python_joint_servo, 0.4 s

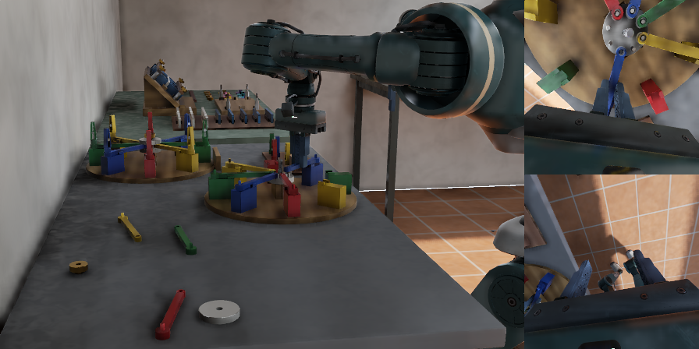R joints 96 46 -91 93 -86 93 -106, 499 -235 178, 1 0 -100, -46 -89 0, 69. L joints 93 25 -104 82 -86 77 -17, 517 107 77, 0 0 -100, 96 29 0, 11. Torso joints 366. Base. Camera -636 1100 427, 77 -59 -24, -61 -79 0
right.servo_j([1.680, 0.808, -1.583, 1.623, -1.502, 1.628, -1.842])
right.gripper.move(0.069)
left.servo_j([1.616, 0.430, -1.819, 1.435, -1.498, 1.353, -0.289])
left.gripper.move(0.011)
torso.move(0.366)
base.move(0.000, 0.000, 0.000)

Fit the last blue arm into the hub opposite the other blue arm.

left.servo_j([1.609, 0.432, -1.822, 1.437, -1.504, 1.346, -0.287])
left.gripper.move(0.000)
